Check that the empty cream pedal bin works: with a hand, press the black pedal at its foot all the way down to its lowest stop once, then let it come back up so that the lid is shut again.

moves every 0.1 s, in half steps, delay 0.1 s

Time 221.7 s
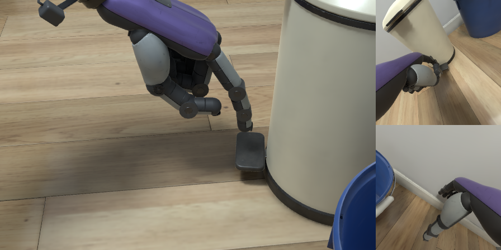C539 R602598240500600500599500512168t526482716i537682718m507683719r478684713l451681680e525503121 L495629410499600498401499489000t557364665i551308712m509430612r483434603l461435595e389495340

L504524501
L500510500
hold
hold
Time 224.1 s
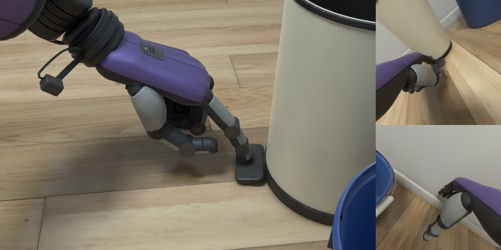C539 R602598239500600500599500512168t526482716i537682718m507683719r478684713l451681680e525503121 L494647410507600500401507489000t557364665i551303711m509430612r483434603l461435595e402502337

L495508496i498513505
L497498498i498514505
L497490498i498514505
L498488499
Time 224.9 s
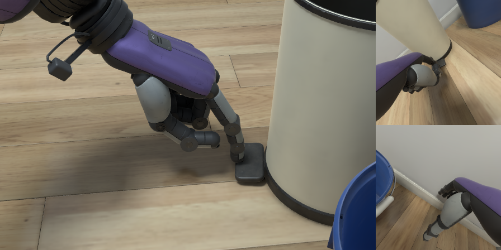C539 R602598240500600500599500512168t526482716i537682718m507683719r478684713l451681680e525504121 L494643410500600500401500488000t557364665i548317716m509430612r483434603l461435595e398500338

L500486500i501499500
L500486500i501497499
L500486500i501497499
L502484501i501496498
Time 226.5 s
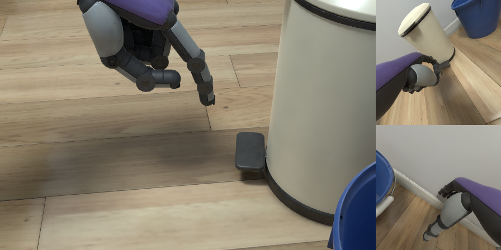C539 R602598240500600500599500512168t526482716i537682718m507683719r478684713l451681680e525503121 L478613410500600501401501488000t557364665i551308712m509430612r483434603l461435595e371484335

hold
L499500502
hold
hold
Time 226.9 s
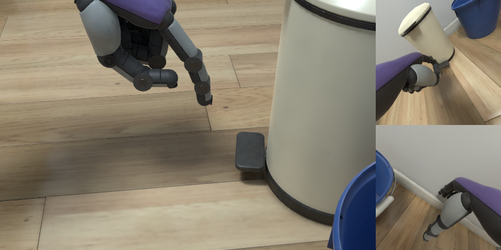C539 R602598240500600500599500512168t526482716i537682718m507683719r478684713l451681680e525504121 L477613410500600500401500488000t557364665i551308712m509430612r483434603l461435595e371484335

hold
hold
hold
hold
hold
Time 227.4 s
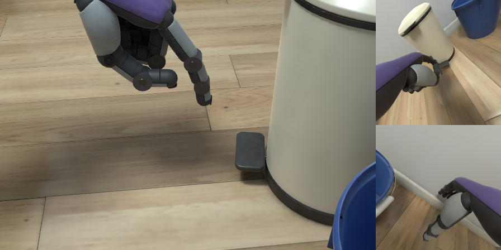C539 R602598240500600500599500512168t526482716i537682718m507683719r478684713l451681680e525504121 L477613410500600500401500488000t557364665i551308712m509430612r483434603l461435595e371484335

hold
hold
hold
hold
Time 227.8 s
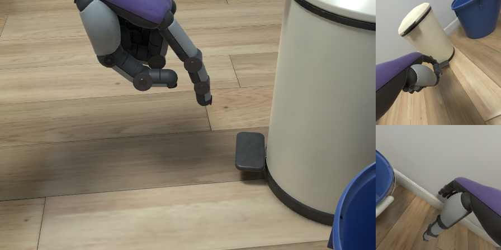C539 R602598240500600500599500512168t526482716i537682718m507683719r478684713l451681680e525504121 L477613410500600500401500488000t557364665i551308712m509430612r483434603l461435595e371484335

hold
hold
hold
hold
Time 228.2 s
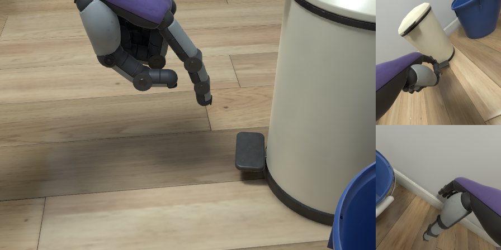C539 R602598240500600500599500512168t526482716i537682718m507683719r478684713l451681680e525504121 L477613410500600500401500488000t557364665i551308712m509430612r483434603l461435595e371484335

done
